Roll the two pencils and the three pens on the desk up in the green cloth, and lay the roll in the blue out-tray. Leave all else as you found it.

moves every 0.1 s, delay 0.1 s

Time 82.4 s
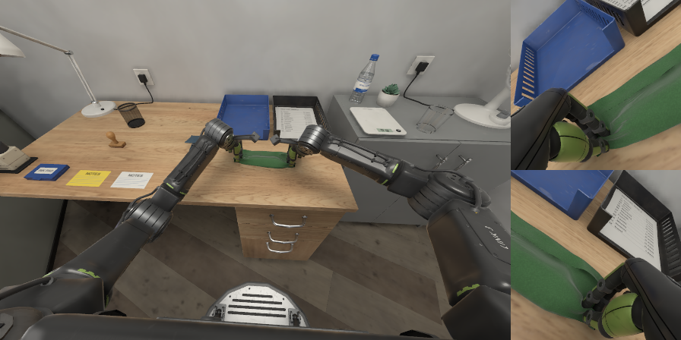C547 R538621373496600501509499600000t516537625i525550626m507551625r490540564l479539558e595573298 L482620380504600500491500400000t516462626i525449626m506448625r490460566l478461560e432601301

Rt503535483r500500497l501500497 L499505498t503464482i493517493m498515492
Li494517492m498515492r500500497
Rt503536483r500500497l500500498 Lr500500497l501500498
Rr500500497l500500498 Lt503464483l501500498
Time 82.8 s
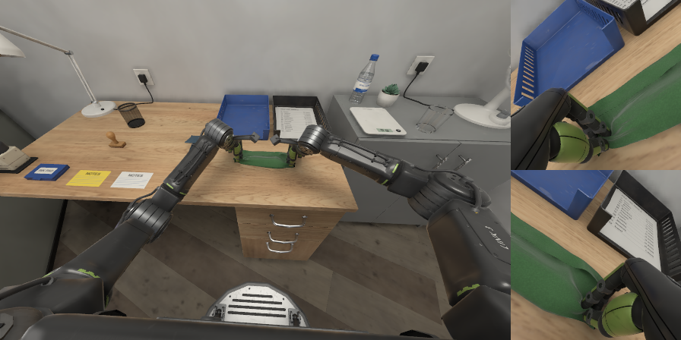C547 R538621373496600501509499600000t516537625i526549625m508551625r490540561l479539555e596573298 L482621379504600499491500400000t516461626i526450626m507449625r490460563l479461557e432601301

Ri493485493m497485492 Lr500500497l500500498
Rr500501498l500501498 Lr500500497l500500498
Rr500501498 Ll500500498
Ri494484492 Lr500499497l500499498
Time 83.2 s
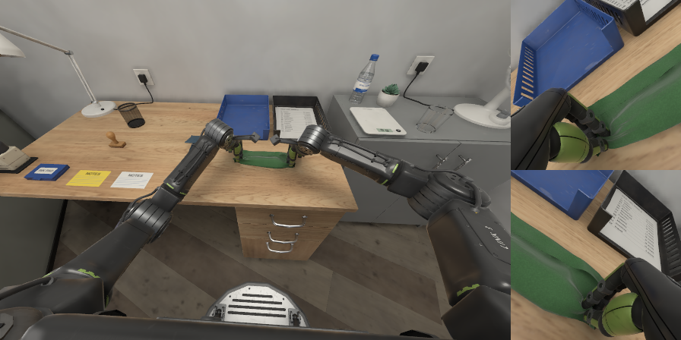C547 R537621373496600501509499600000t515538625i524550626m506551625r490541558l479540552e596573298 L482621379504600499491500400000t515461626i525450626m506449625r490460559l479460554e432601301

R502503498r499501499l500501499 L498504499l500499498
R502498498 L498499499
R501493498r499501499l500501499 L498493498r500499499l500499499
R501486499i494484493r500502499 L499486499l500499499
R501480499m499485491l500501500 L499480499r499499499
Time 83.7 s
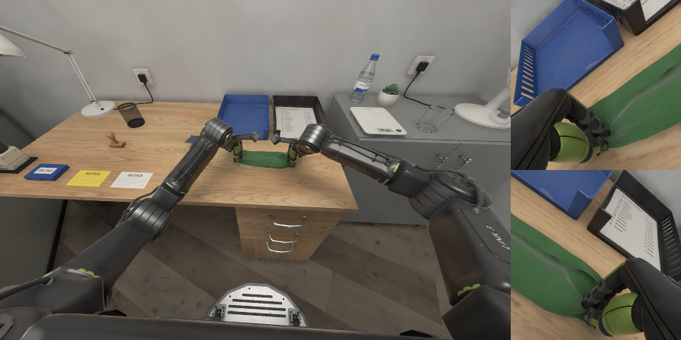C548 R538620372496600500509500600000t515539625i525549625m506551625r490541557l478541551e596572298 L482620379504600498491499400000t515461626i525450626m506449625r490459557l478459552e432601300

R500477499 L500478498r499499499
R500477499 L499478499
R500477499 L499478500r500499499
R500479499 L500480499
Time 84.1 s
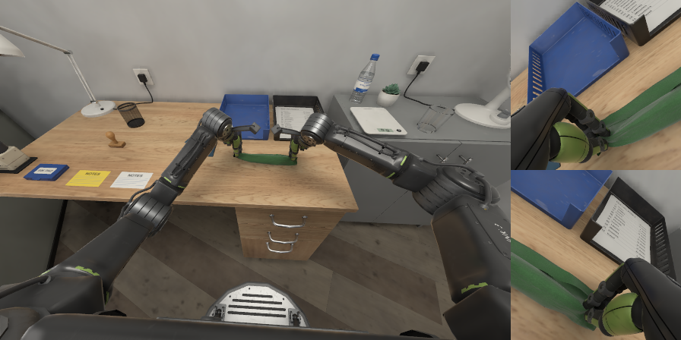C548 R538611372496600500509500600000t514539625i523549625m505551625r490543556l478542551e596569299 L482611378504600499491499400000t515460626i525450626m506449625r490458556l478458551e433597303

R500486499 L500487499
L499495499
hold
hold
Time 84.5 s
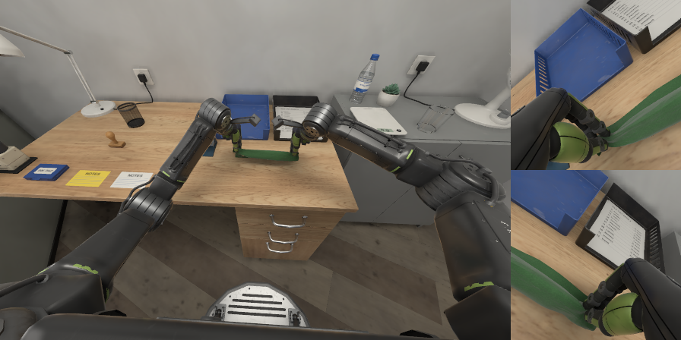C548 R538605372496600500509500600000t514539625i523549625m505551625r490543556l478542551e596567299 L482606378504600499491499400000t515460626i525450626m506449625r490457556l478458551e433595305

hold
hold
hold
R500496500501500500500 L500497500
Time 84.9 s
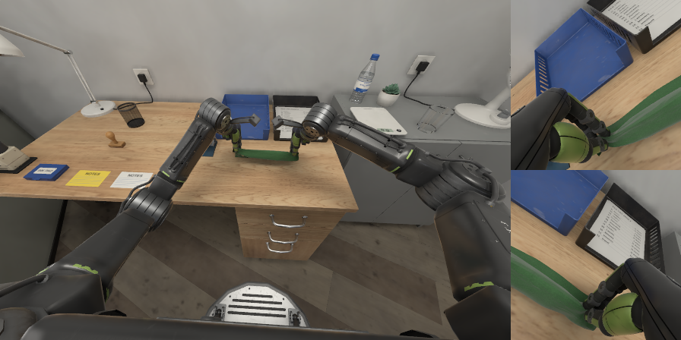C548 R538605372496600500509500600000t514539625i523549625m505551625r490543556l478542551e596567299 L482606378504600499491499400000t515460626i525450626m506449625r490457556l478458551e433595305

R500485502503500501500 L500485502503500499500
R500472504505500501500 L501472504506500498500
R499466505506500501500e500485503 L501466505507500498500
R499466506506500500500e499486503 L501465506506500498500
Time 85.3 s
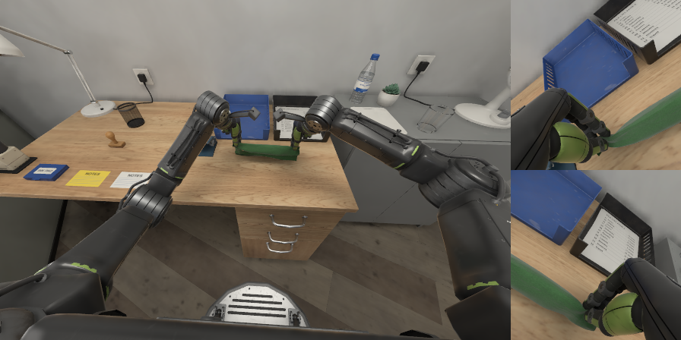C548 R538598373495600505509495599000t514539625i523549625m505551625r490543556l478542551e597565299 L482598380505600504491505401000t515460626i525450626m506449625r490457556l478458551e433593306

R499466506506500500500e501487501 L501465506506500498500
R499469505506500501500e499489502 L502468505506500498500
R499481503504500501500e500492501 L501480502504500499500
Re499497501
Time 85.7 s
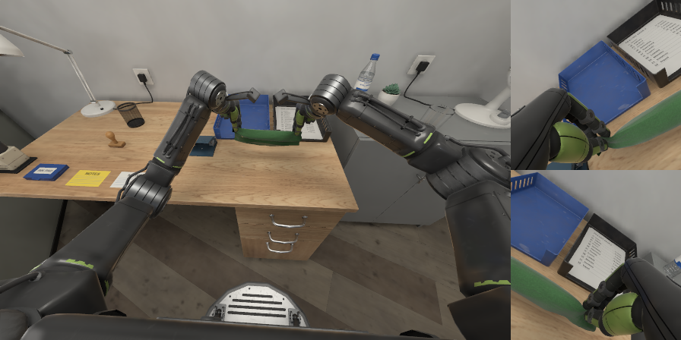C548 R538584377495599514509486599000t514539625i523549625m505550625r490543556l478542551e597559300 L483584383508599513491513401000t515460626i525450626m506449625r490457556l478458551e434587309

R500498499
hold
hold
L500499499
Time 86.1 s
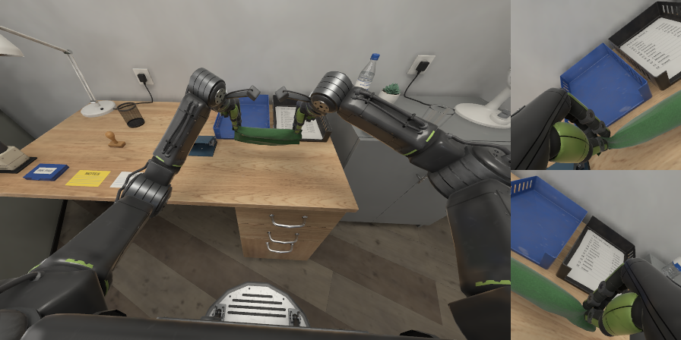C548 R537584377494599515509486599000t514539625i523549625m505550625r490543556l478542551e597558300 L483584383508599513491514401000t515460626i525450626m506449625r490457556l478458551e434587310

hold
hold
hold
hold
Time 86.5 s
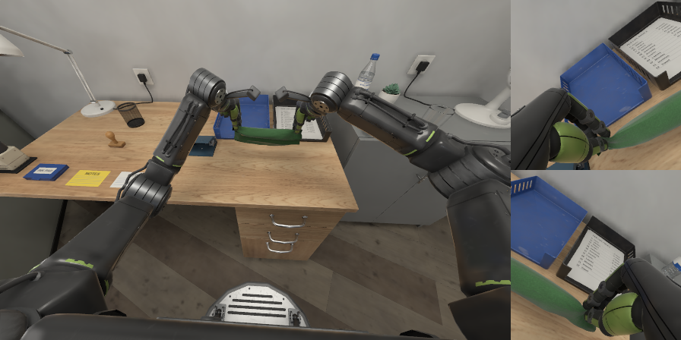C548 R537584377494599515509486599000t514539625i523549625m505550625r490543556l478542551e597558300 L483584383508599513491514401000t515460626i525450626m506449625r490457556l478458551e434587310

hold
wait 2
B501501499
B504509493
B510522484
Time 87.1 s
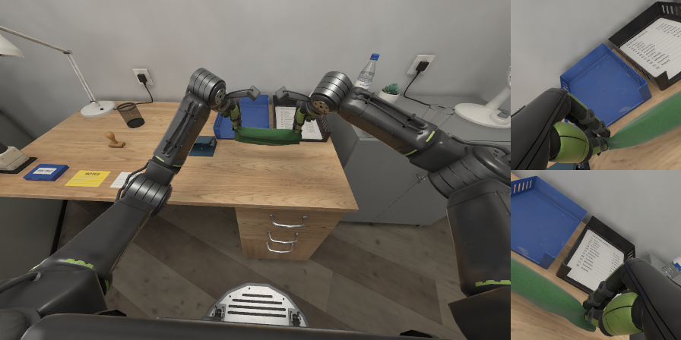C548 R537584377494599515509486599000t514539625i523549625m505550625r490543556l478542551e597558300 L483584383508599513491514401000t515460626i525450626m506449625r490457556l478458551e434587310

B516536473
B521546466
B523550463
B522548464
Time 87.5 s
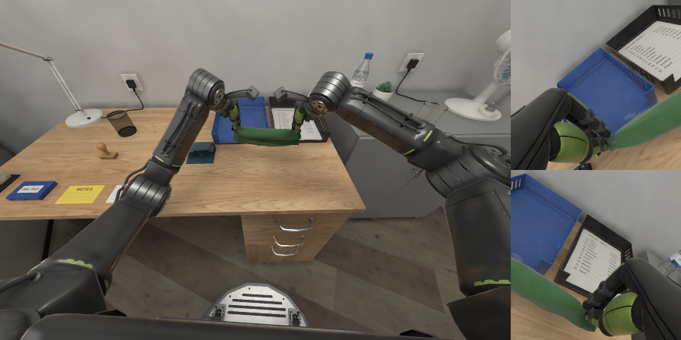C548 R537584377495599514509486599000t514539625i523549625m505551625r490543556l478542551e597558300 L483584384508599513491514401000t515460626i525450626m506449625r490457556l478458551e434587310

B519542468
B515532476
B508518487
hold
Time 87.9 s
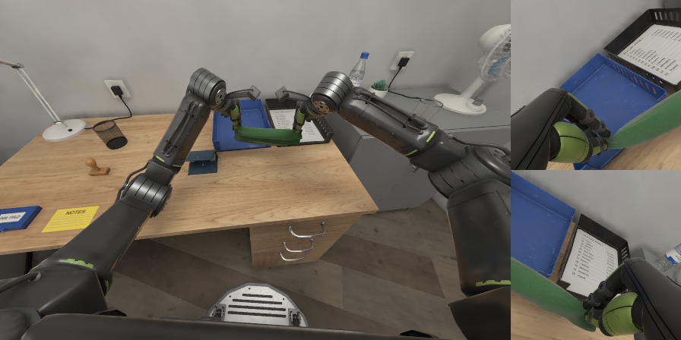C548 R538584376495599514509486599000t514539625i523549625m505551625r490543556l478542551e599558299 L484584383508599513491514401000t515460626i525450626m506449625r490457556l478458551e436587308

hold
hold
hold
hold
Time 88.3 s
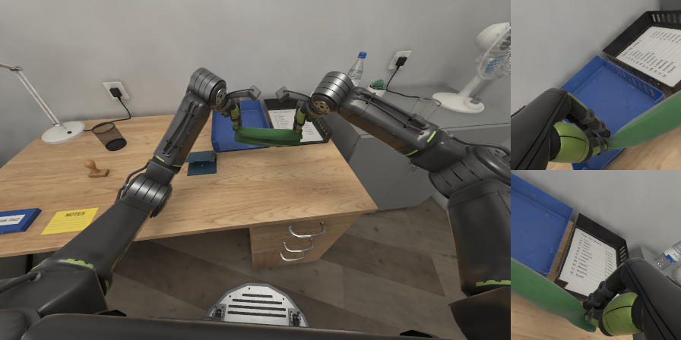C547 R537583377494599515509486599000t514539625i523549625m505550625r490543556l478542551e596558300 L483584383508599513491514401000t515460626i525450626m506449625r490457556l478458551e434587310

hold
hold
hold
hold
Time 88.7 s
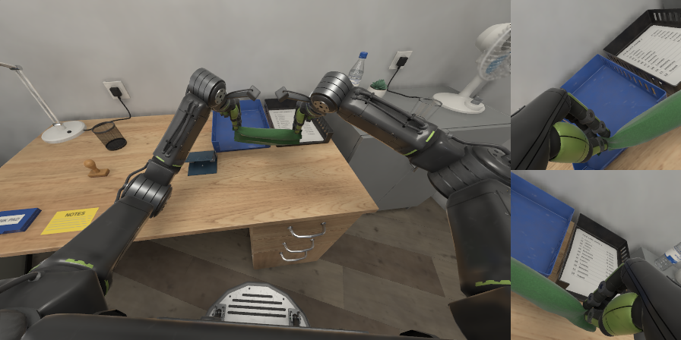C548 R537584377494599514509486599000t514539625i523549625m505551625r490543556l478542551e597558300 L483584383508599513491514401000t515460626i525450626m506449625r490457556l478458551e434587309

hold
hold
hold
hold
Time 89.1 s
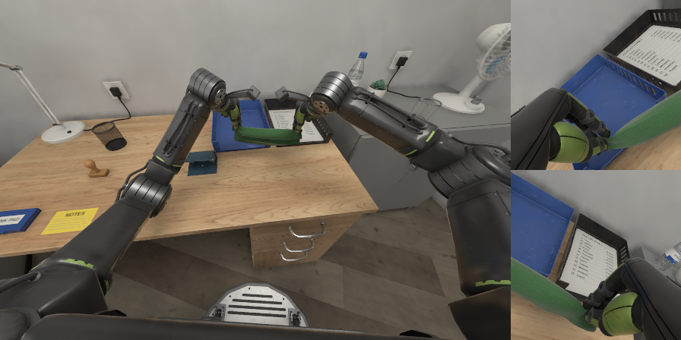C548 R537584377494599515509486599000t514539625i523549625m505551625r490543556l478542551e597558300 L483584383508599513491514401000t515460626i525450626m506449625r490457556l478458551e434587310

hold
hold
hold
hold
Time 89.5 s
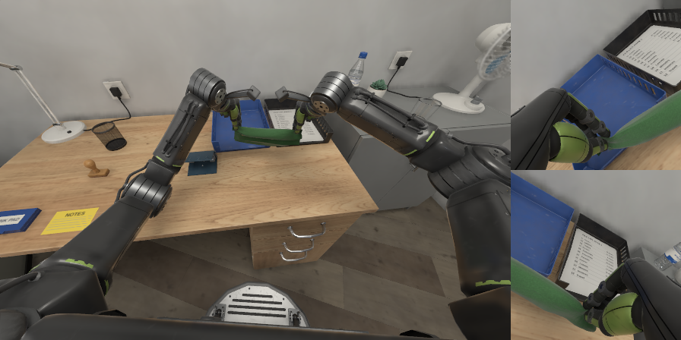C548 R537584377494599515509486599000t514539625i523549625m505551625r490543556l478542551e597558300 L483584383508599513491514401000t515460626i525450626m506449625r490457556l478458551e434587310

hold
R484499506501500500500 L488499512501501500500
R469500513502501500500 L476500526502501499500
R461502517502501500500 L470501532502501498500
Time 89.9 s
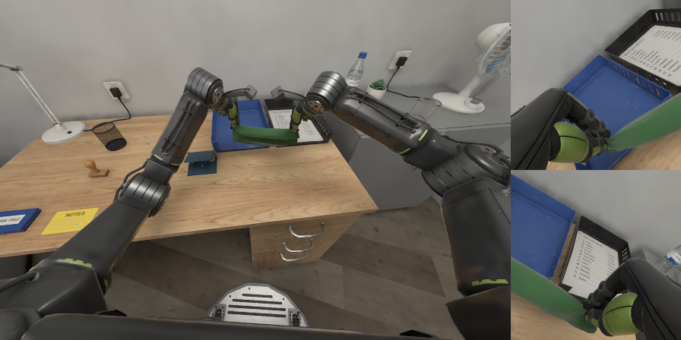C548 R533584379494599515509485598000t514539625i523549625m505550625r490543556l478542551e594558302 L480584387508599514490515402000t515460626i525450626m506449625r490457556l478458551e433586310

R462503516503501500500 L471503531503502499500
R463505516503502500500 L473505529503502499500
R464508516503502501500e463500512 L474507529503501499500
R463511516503501501500 L473510529503501499500
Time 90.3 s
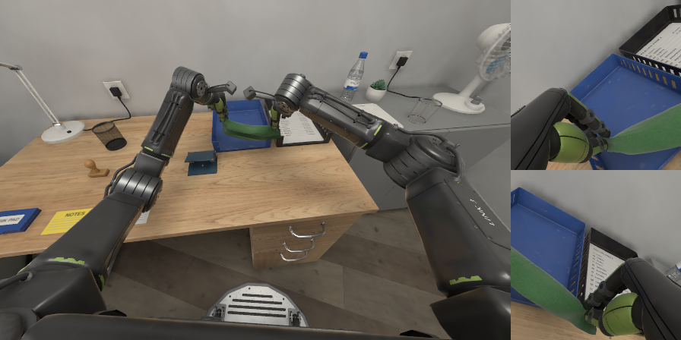C548 R517586387494598519512482598000t514539625i523549625m505550625r490543556l478542551e579558308 L468587401510598516488518402000t515460626i525450626m506449625r490457556l478458551e430583310

R466512515503501500500 L475512527503501499500
R479508509 L485508516
R493502502 L496502504
R501498499
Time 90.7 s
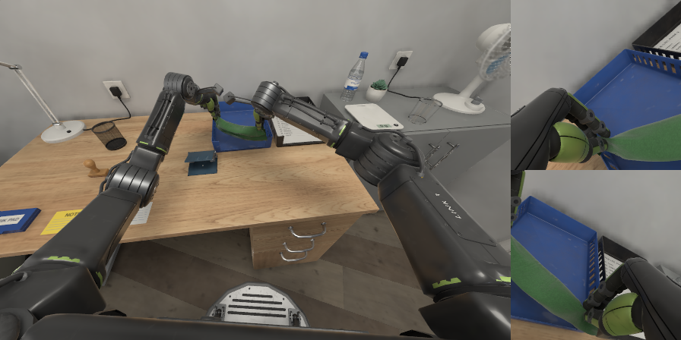C548 R506591392495598521513480597000t514539625i523549625m505550625r490543556l478542551e566559311 L460591410512597519487520403000t515460626i525450626m506449625r490457556l478458551e429580311

hold
hold
hold
hold
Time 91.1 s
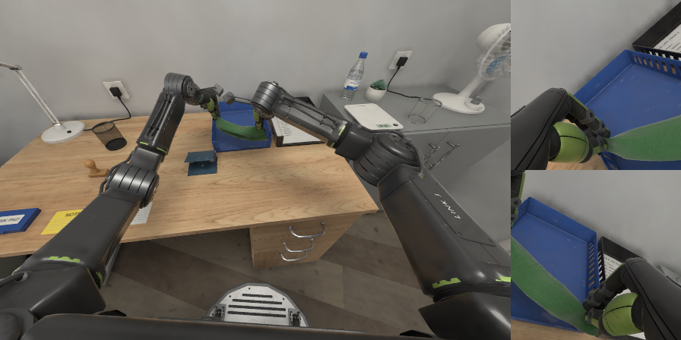C548 R505590393495598522513479597000t514539625i523549625m505550625r490543556l478542551e565559311 L460591410512597519487521403000t515460626i525450626m506449625r490457556l478458551e429580311

hold
hold
R502510503 L502510503
R503522507501500500500 L502521507501500500500
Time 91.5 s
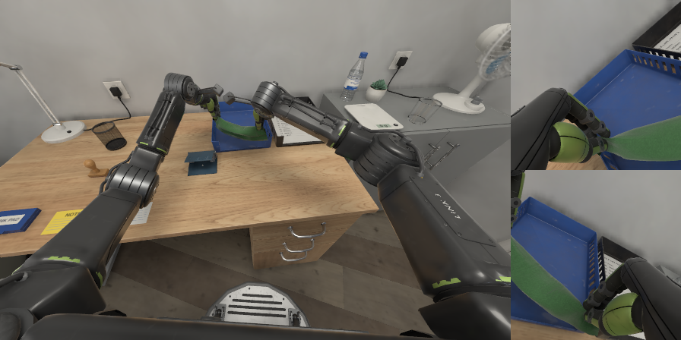C548 R505591393494597522513479597000t514539625i523549625m505550625r490543556l478542551e565559311 L460591411512597519488521403000t515460626i525450626m506449625r490457556l478458551e429580311

R502528509 L503527509
R502526509502500501500 L503525510502500500500
R502523508503500500500 L502522509503500500500
R503519509504500500500 L502519509505500500500
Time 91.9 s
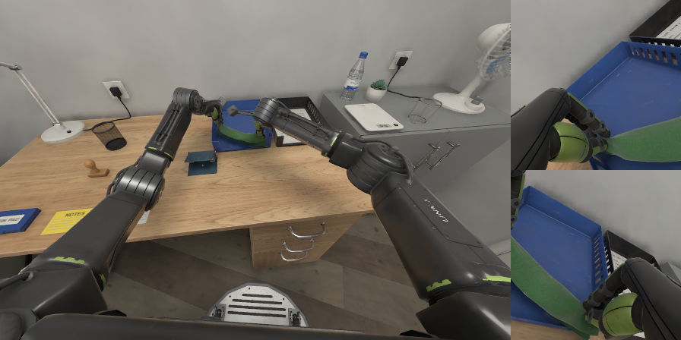C548 R506603397494597523513478597000t514539625i523549625m505550625r490543556l478542551e564565311 L461603415512597521487522403000t515460626i525450626m506449625r490457556l478458551e432582311

R502514511507500499500 L502514511507500499500
R502510512509500499500 L502510512509500499500
R502508512510500499500e496505499 L502507512510500499500
R502506512510501499500 L502506512510500499500
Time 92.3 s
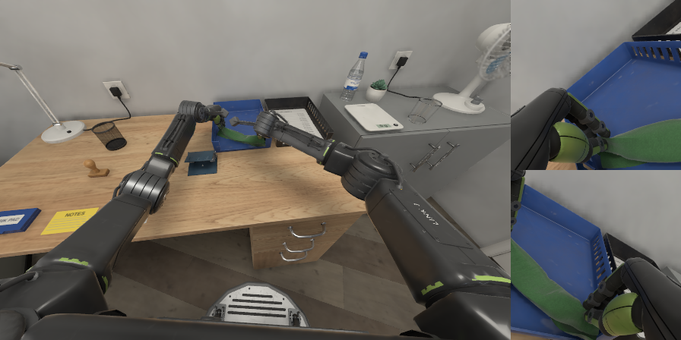C548 R507609403496594533512467594000t514539625i523549625m505550625r490543556l478542551e562570310 L461609421513594531487533406000t515460626i525450626m506449625r490457556l478458551e434585310

R501504512511500499500 L502504511511500499500
R502503510510500499500 L501503510510500498500
R502501506507500499500 L501501506506499499500
R501499501503500500500
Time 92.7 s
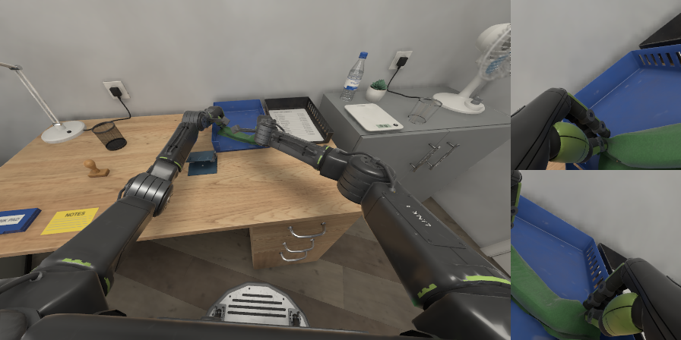C548 R508611408498589546511454588000t514539625i523549625m505550625r490543556l478542551e560572309 L462612426515589544488546412000t515460626i525450626m506449625r490457556l478458551e436586310

L501498498501500500500
hold
hold
hold
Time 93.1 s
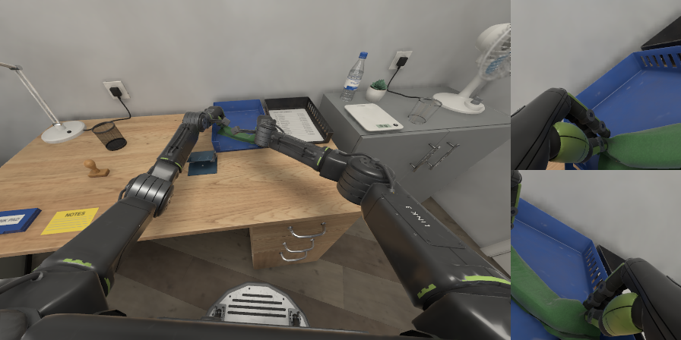C548 R508611409498588548511453588000t514539625i523549625m505550625r490543556l478542551e560573309 L462612427515588545489547412000t515460626i525450626m506449625r490457556l478458551e436587310

hold
R501498499 L501498499
R502498500 L502498499
hold
hold
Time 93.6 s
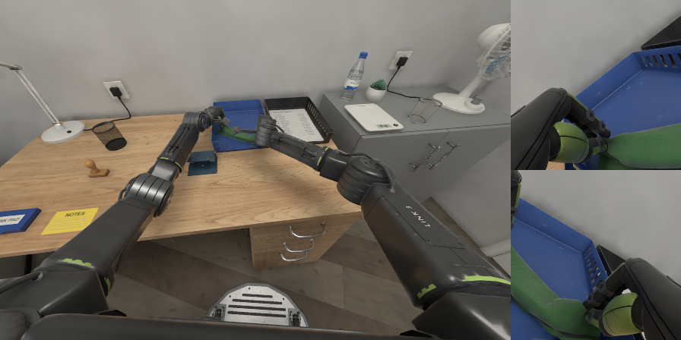C548 R508611409497588547511453588000t514539625i523549625m505550625r490543556l478542551e560573309 L462612427515588545489547412000t515460626i525450626m506449625r490457556l478458551e436587310

hold
hold
hold
hold
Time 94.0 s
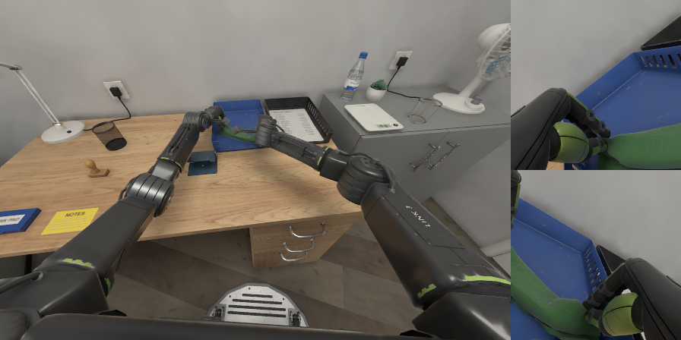C548 R508611409497588547511453588000t514539625i523549625m505550625r490543556l478542551e560573309 L462612427515588545489547412000t515460626i525450626m506449625r490457556l478458551e436587310

R501498498t504528487i498489495m500491494r500500501 Lt503471487i495511495m500509494r500500501l500500501
R501497498t502504497i501508501m501509500r500500503l501498503 L500497498t501496497i500492501m501491500r500501502
R501496499t501479500i502526502m501525501r500499506l500499505 L500496498t500521500i500473501m500472501r500502506l501502505
R500496499t501472501i500532501m501528501r500498505l500498505 L500496499t500529500i500469500m499469501r500502509l501502507
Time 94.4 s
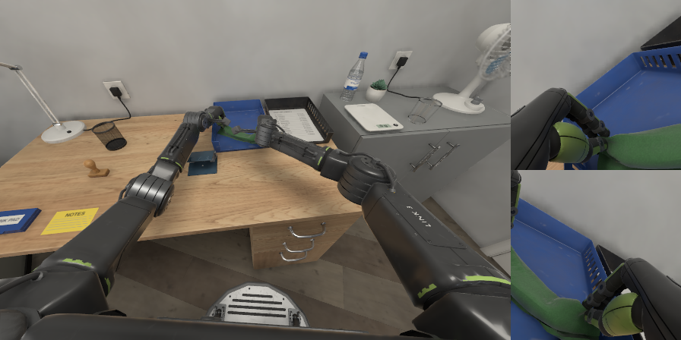C548 R508611409497588548511453588000t515539625i524550626m506552625r490543557l478541552e560573309 L462611427515588545489547412000t515460625i524448626m507447624r490458557l478458552e436587310

R500497499t500469500i500528498m500521500r500499503l500499503 L501496499t500531500i499477499m499475500
R500495499t500484499i499515498m500514499r500500502l500500502 L501495498i499487498m500489499l500501504
R501488497i499506499m500507500r500500502l501500502 L501488497t500507499i499495499l500500502
R502479495m500504500r500500502 L501480495t500502500r500500501
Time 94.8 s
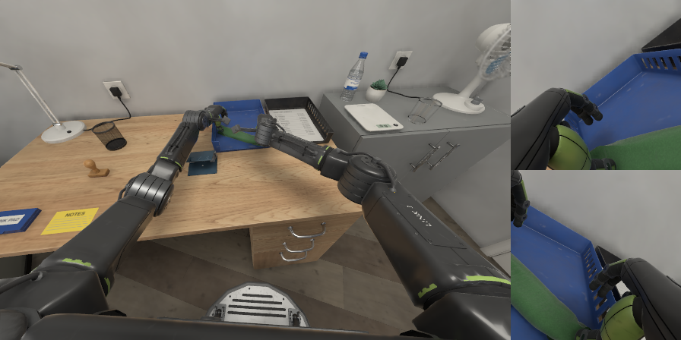C548 R508609409497588547511453588059t515510624i524584625m506582625r490542563l478540557e561572309 L462610427515588545489547412059t515490625i524417625m506415625r490460565l479461559e436586310

R503469490r500500502 L502470490
R504463483r500500502l500500501e517483502 L502465484
R509466474r500499501 L500467476
R514473465r500499501 L498472467
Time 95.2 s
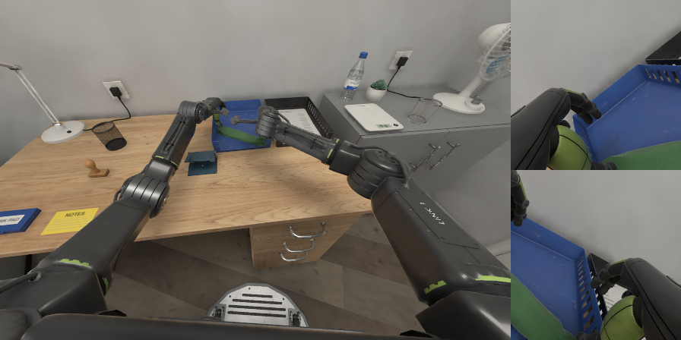C548 R509598405497588548511453587061t515509624i524585626m506585625r490541565l479540558e566567310 L463599423515588545489547413061t515491625i524416625m506415625r490460566l478461560e433587309

R519481458l501499501 L495479459
R522487453e539497489 L494485453e473519480
R524490451 L493488450
R522490454 L493489453
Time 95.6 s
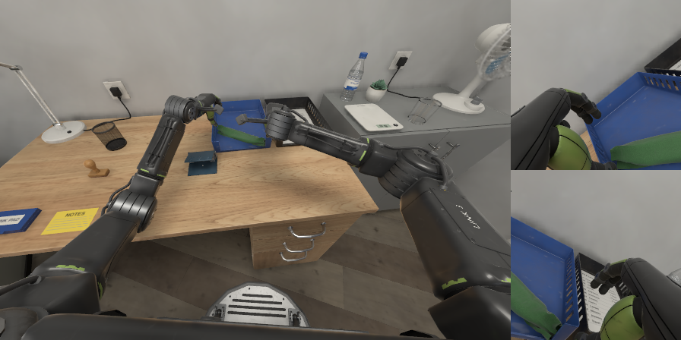C548 R516589388497588548512452587061t515509624i524585626m506585625r490540566l479539560e582565306 L461589407515588546489548413061t515491625i524416625m507415625r490460566l478461560e423595302

R513494471 L496493470499501500500
R505498490
hold
hold
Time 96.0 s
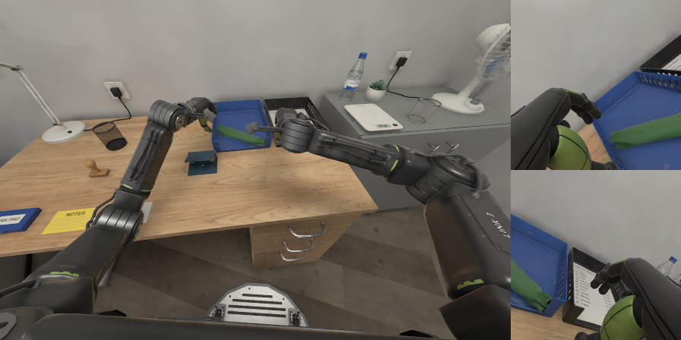C547 R522586375497588548511453587061t515509624i524585626m506585625r490540566l479539560e591565303 L458586394515588546489547413061t515491625i524416625m507415625r490460566l478461560e416599297

hold
hold
L500498498
R499499499 L500498499
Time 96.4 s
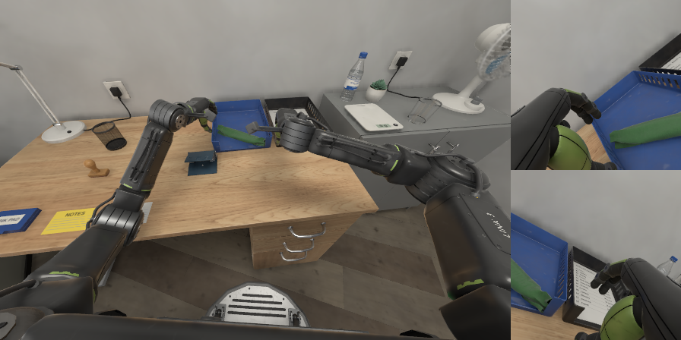C548 R522586375497588548512453588061t515509624i524585626m506585625r490540566l479539560e591565303 L459587394515588545488547412061t515491625i524416625m507415625r490460566l478461560e417599296

hold
hold
hold
hold
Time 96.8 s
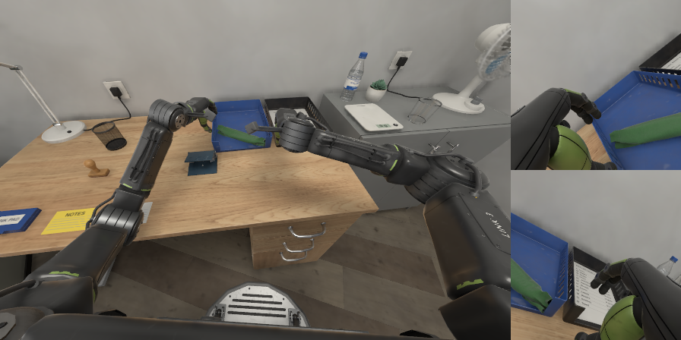C548 R522586375497588548512453588061t515509624i524585626m506585625r490540566l479539560e591565303 L459587394515588545488547412061t515491625i524416625m507415625r490460566l478461560e416599296

hold
hold
hold
hold
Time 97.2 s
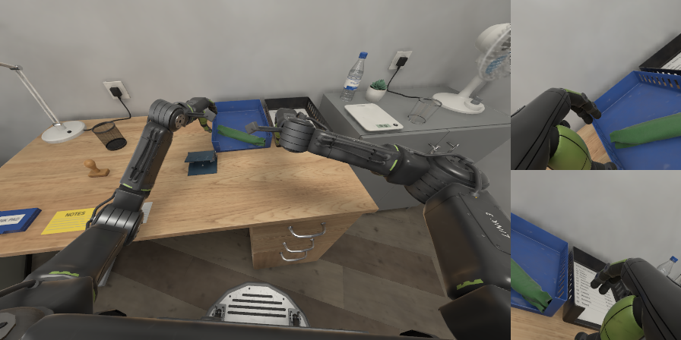C548 R521586375497588548512453588061t515509624i524585626m506585625r490540566l479539560e591565303 L459587394515588545488547412061t515491625i524416625m507415625r490460566l478461560e416599296

hold
hold
hold
hold
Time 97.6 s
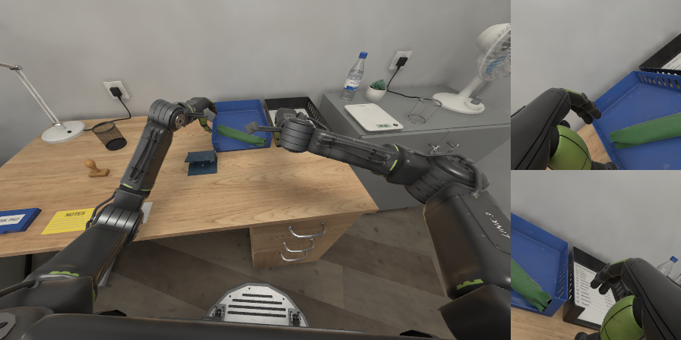C548 R521586375497588548512453588061t515509624i524585626m506585625r490540566l479539560e591565303 L459587394515588545488547412061t515491625i524416625m507415625r490460566l478461560e416599296

done
